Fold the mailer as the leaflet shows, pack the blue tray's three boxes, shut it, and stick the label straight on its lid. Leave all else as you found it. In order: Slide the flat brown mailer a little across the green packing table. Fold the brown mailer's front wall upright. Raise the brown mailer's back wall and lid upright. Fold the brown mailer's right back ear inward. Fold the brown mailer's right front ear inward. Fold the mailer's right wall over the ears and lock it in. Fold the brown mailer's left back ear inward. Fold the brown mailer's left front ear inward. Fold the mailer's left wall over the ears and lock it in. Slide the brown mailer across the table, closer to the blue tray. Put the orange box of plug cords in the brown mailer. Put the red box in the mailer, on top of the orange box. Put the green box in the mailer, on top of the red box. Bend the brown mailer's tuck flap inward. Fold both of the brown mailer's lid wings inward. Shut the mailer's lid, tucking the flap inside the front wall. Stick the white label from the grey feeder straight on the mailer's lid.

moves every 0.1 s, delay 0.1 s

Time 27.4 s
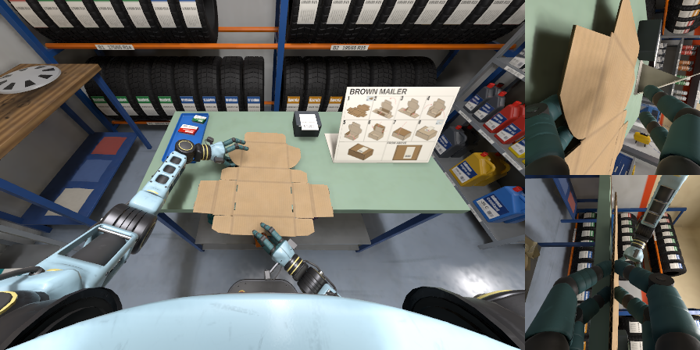C555 R498651298429500570500400500000t518495630i519507631m481507630r481494630e578610210 L476639376583542536539409517070t519543631i519457631m481456631r481543631e424599282 E500555

hold
hold
hold
Rt500517490i500471481m500472482r500526482 Lm500502500
Rt500506497i500489495m500490495r500510495
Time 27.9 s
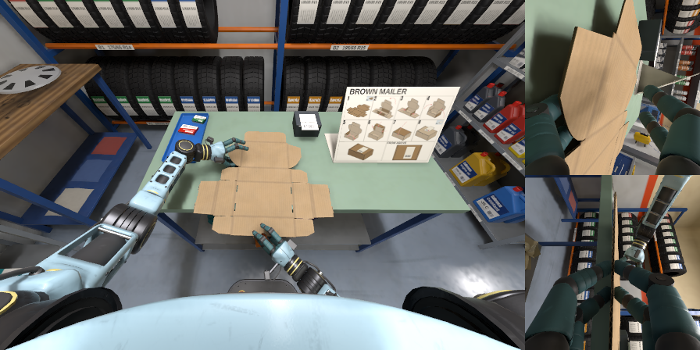C555 R498652298429500570499400500000t518495630i519507630m481507630r481494630e577610209 L476639376583542536539409517070t519543631i519457631m481456631r481543631e424599282 E500555

Rt500499500i500501500m500501500r500499500
Rt500497500i500503500m500503500r500497500
Rt500496500i500505500m500505500r500495500 L500499499
Rt500483500i500517500m500517500r500482500
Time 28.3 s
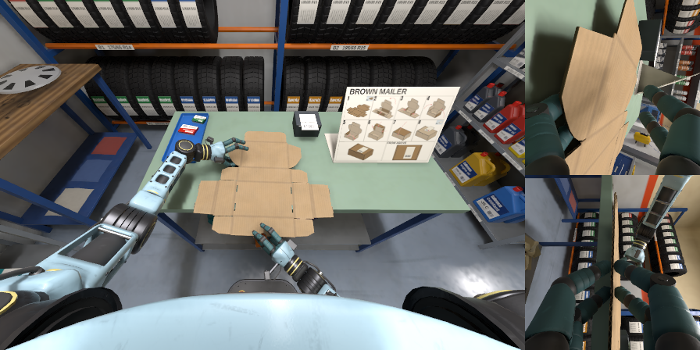C555 R498652298429500570499400500002t518491630i519510631m481510631r481492631e577610209 L476639376583542536539409516070t519543631i519457631m481457631r481543631e424599282 E500555

Rt500472500i500527500m500528500r500472500
Rt500477500i500522500m500523500r500477500
Rt500487500m500514500r500486500
Rm500505500
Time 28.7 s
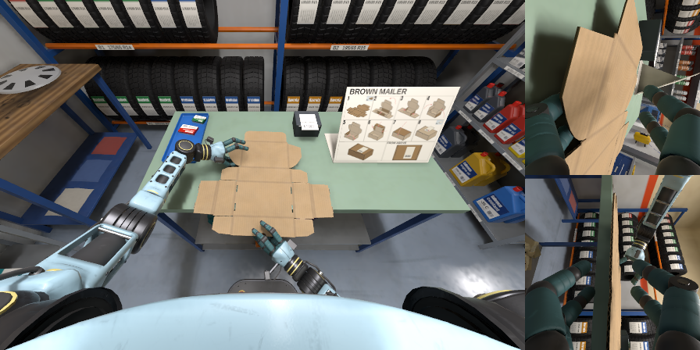C555 R498652298429500570499400500050t518466631i519533631m481533631r481467631e578610210 L476639376583542536539409516070t519543631i519457631m481457631r481543631e424599282 E500555

hold
Ri500501500
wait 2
R502500497
R511500489
R521499480500499500500 Lm500500501
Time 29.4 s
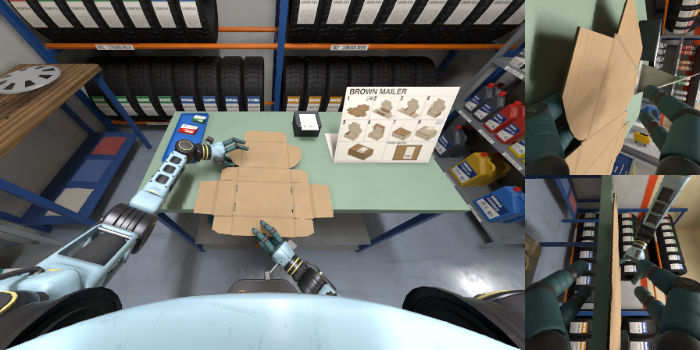C555 R498652297429501570499400500055t518464631i519536631m481536631r481465631e578610209 L476639376583542536539409517070t519543631i519457631m481457631r481543631e424599282 E500555

R528497472498499498500
R527493469495499495500
R515485474488499488500
R501476481481499481500 Lm500500499
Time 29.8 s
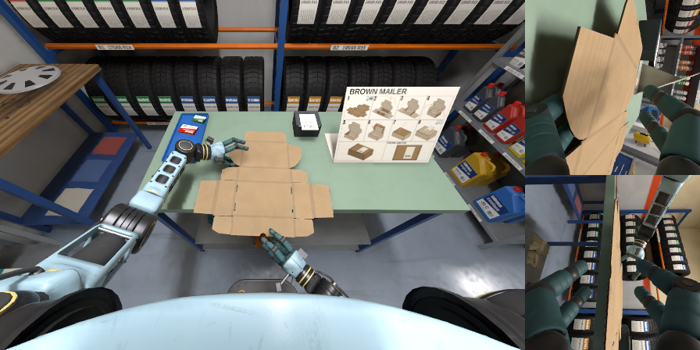C555 R505651290428504569497400503055t518464631i519536631m481536631r481464631e584605204 L476639376583542536539409516070t519543631i519457631m481457632r481543631e424599282 E500555

R492470491477499476500
R490469500475498473500
R492480516476495471500e528514559
R496492531476492470500 Lm500501500
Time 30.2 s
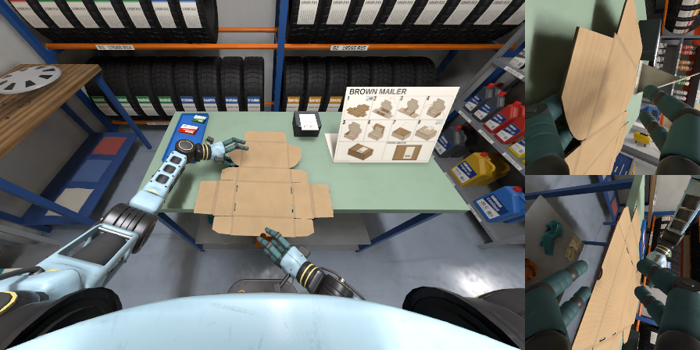C555 R504643288433541562470409528056t518464631i519536631m481536631r481464631e596598205 L476639376583542536539409516070t519543631i519457631m481457631r481543631e424599283 E500555

R504491541477488470500
R511482545478484470500
R519471540480481470500
R523467535481479470500
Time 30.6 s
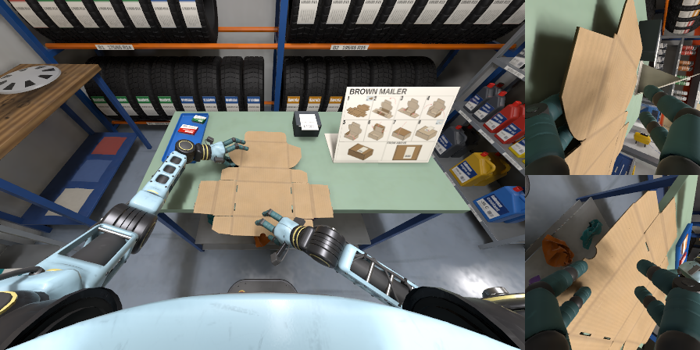C555 R506640300447574541439433542056t518464631i519536631m481536631r481464631e599606232 L476639376583542536539409517070t519543631i519457631m481457631r481543631e424599282 E500555

R522475537484477470500
R517486544486475470500 Lm500501500
R511497551489473471500
R508506555491472473500
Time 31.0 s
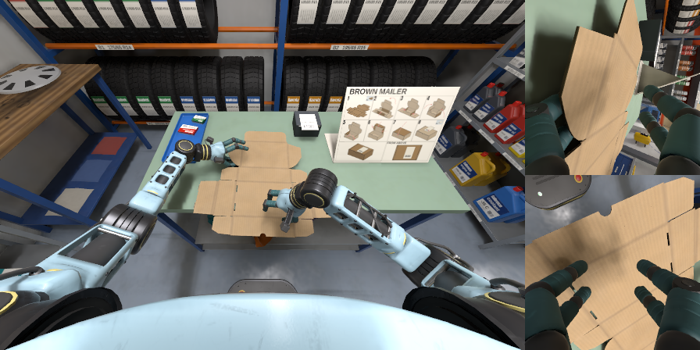C555 R513634312469594515412466531056t518464631i519536631m481536631r481464631e593605261 L476639376583542536539409517070t519543631i519457631m481457631r481543631e424599282 E500555

R506513554493473475500
R505519550494475477500
R504524538497482483500
R503528526499489490500
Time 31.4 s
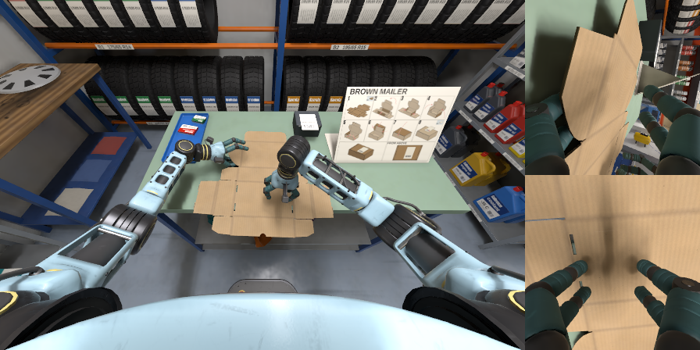C555 R515639329494600500400494504056t518464631i519536631m481536631r481464631e580598281 L476639376583542536539409517070t519543631i519457631m481457631r481543631e424599281 E500555

R502531517
R502530511
R501522506
hold
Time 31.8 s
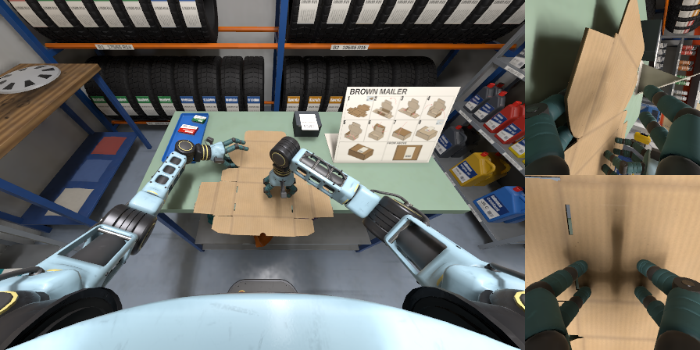C555 R516647335500600499400500497056t518464631i519536631m481536631r481464631e574596286 L476639376583542536539409516070t519543631i519457631m481456631r481543631e424599281 E500555

hold
R501511502500501500500 Lm500503500
Lm500504500
Rt500501501i500501501m500501501
L503496499503502501500e495499500
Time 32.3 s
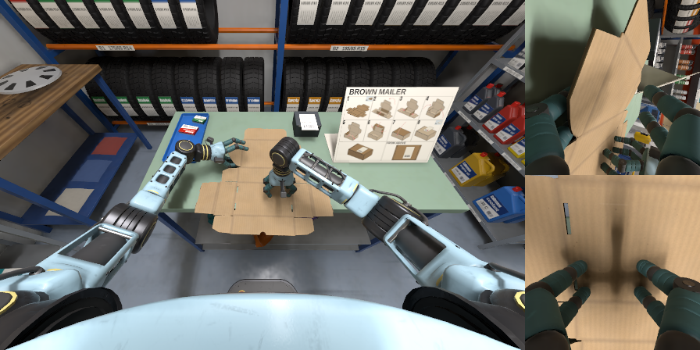C555 R516648337500600500400500497056t518463631i519535631m481535631r481464631e574597287 L476639377584542536539409516070t519543631i519457631m481455631r481543631e424599283 E500555

L507490496509507503500m500504501e493500498
L510482491516512505500m500505501
Rr500501501 L513475485523517506500
Ri500502501m500502501 L512471479527519507500
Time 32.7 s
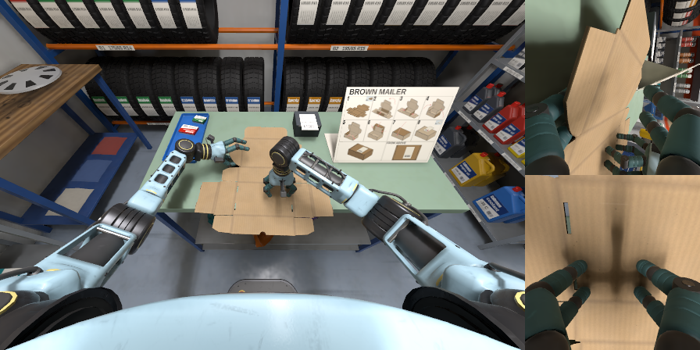C555 R516648337500600500400500497056t519463631i519535631m481535631r481463631e574596287 L478636375585541534542409505070t519543631i519457631m481454631r481543631e423599282 E500555

L510471473530519507500m500508500
Rm500503501 L507472467532519506500m500509500
Rt499502500i500503501 L505475463533519506500m500510500
Rm500504501 L503479461533519505500
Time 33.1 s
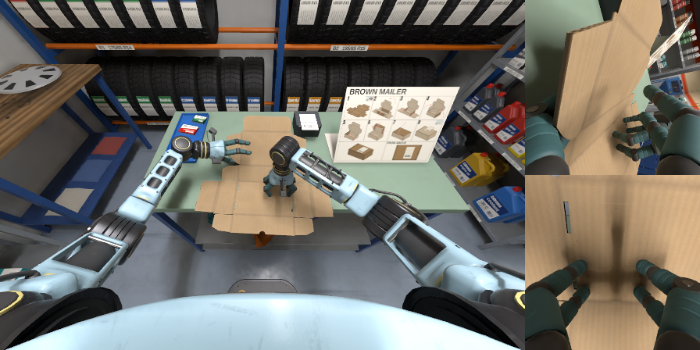C555 R516648337500600500400500498056t519463631i519535631m481535631r481463631e574596287 L481627367588538529547418468070t519543631i519457631m481454631r481543631e417601277 E500555

Rr500502500 L502484459533518505500m500510500
L502489459532517505500
Ri500503501r500502500 L502493460530516504500
Ri500504501m500505501 L494496467525513503500
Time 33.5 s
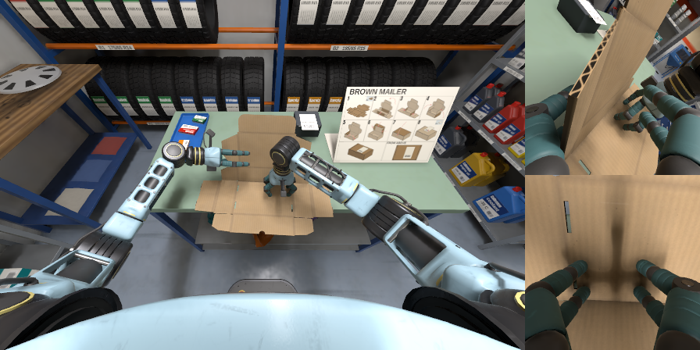C555 R516648337500600500400500498055t518464631i519535631m481535631r481463631e574596287 L481622354591534525542440432070t519543631i519456631m481456631r481543631e411604267 E500555

L482498477517510502500
Rr500502500 L463500488510506501500
Rm500505501 L443501496504503501500
L432501500m500503500
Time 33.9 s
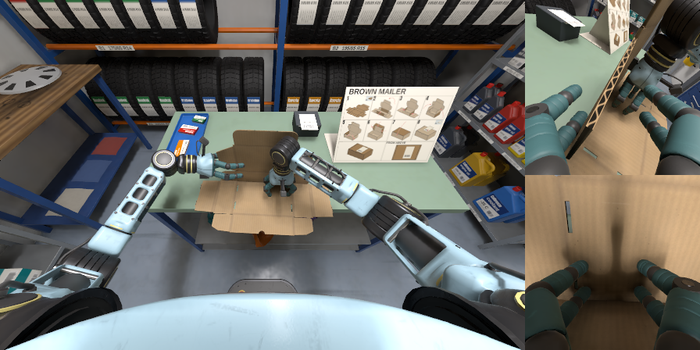C555 R516648337500600500400500498055t518465631i519536631m481536631r481464631e573596287 L475621345592531522534459415070t519543631i519457631m481460631r481543631e406605259 E500555

Rt500500501 L432500502
Rr500501501 L447500502499500500500m500497500
L468499502m500495500
L486500502m500494500
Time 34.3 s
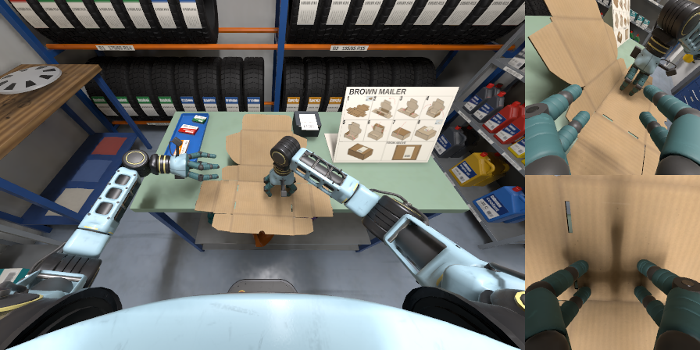C555 R516648337500600500400500498055t519465631i519536631m481536631r481464631e574596288 L455621345593531522533460415070t519543631i519457631m481463631r481543631e401602257 E500555

Lm500496500
hold
Rt500499500
Rr500501500
hold
Rm500506500 L500501501
L500501502
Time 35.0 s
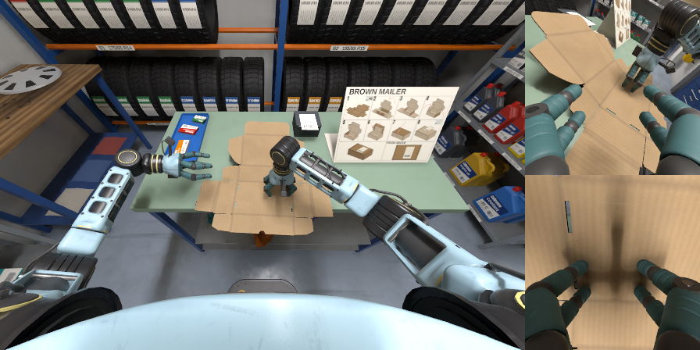C555 R516648337500600500400500498055t519464631i519536631m481535631r481464631e574596288 L451621346592531522534460415070t519543631i519457631m481457631r481543631e400601258 E500555

hold
L501501502
hold
Rm500503500
hold
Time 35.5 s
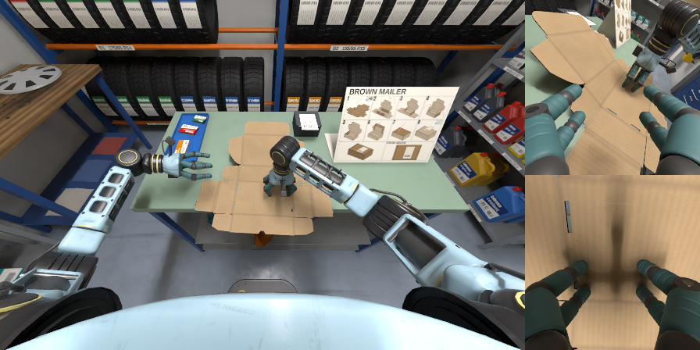C555 R516648337500600500400500498055t519464631i519536631m481538631r481464631e573596288 L451621346592531521533460415070t519543631i519457631m481457631r481543631e400601258 E500555

Rt500499500m500502500 L501501500500500501500t500495500i500505500m500505500r500495500
L503504496506501506500t500487500i500512500m500512500r500488500
Rm500500501r500502500 L505508490513503512500i500512500m500512500r500488500e491497487
L508512485520505518500t500493500i500507500m500507500r500493500e487496480
Ri500504501 L510514482524506522500t500493499i500511498m500511498r500489498
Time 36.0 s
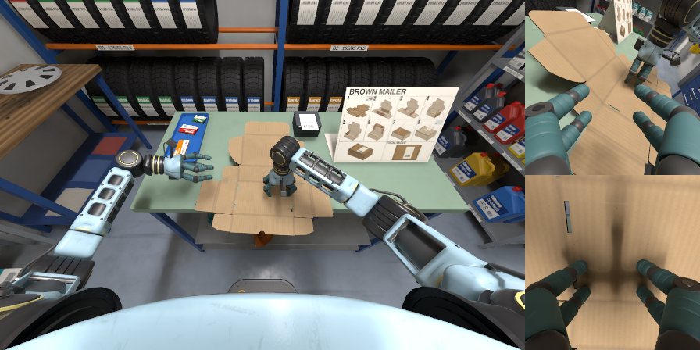C555 R516648337500600500400500498055t519464631i519535631m481539631r481463631e573596288 L452623344590537523535470411048t519532631i519467631m481467631r481533631e399601256 E500555

Rm500499500 L512516480526506525500t500497500i500503500m500504500r500497500
Rt500499501 L513516479527506526500t500492499i500513498m500513498r500487498
Ri500505501m500498500 L514516478527506526500t500500501i500500501m500499501r500500501
L515516477527506526500
